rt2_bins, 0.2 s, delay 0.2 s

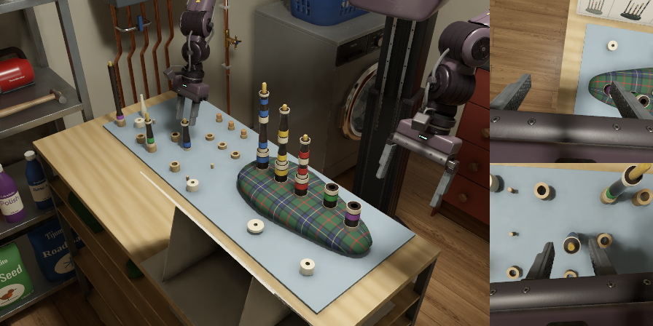R 500 -421 121, 29 -2 -96, -6 -100 0, 47. L 611 300 290, 34 -5 -94, -15 -99 -1, 110. Base. Camera 1389 499 903, -63 -49 -60, -61 79 0

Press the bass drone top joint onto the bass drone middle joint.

0 128 128 127 128 128 128 146 128 128 128 128 128 128 0 128 128 128
